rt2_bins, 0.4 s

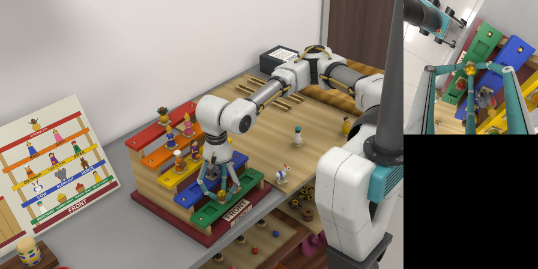R 439 -6 95, 1 -1 -100, 100 3 1, 30, tips 0 -22 199, 18 10 199, -19 11 199. Base. Camera -304 687 1028, 62 -54 -57, -70 -71 -9

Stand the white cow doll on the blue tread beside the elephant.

0 128 128 128 128 128 128 198 128 127 128 131 130 128 125 130 128 128 128 128
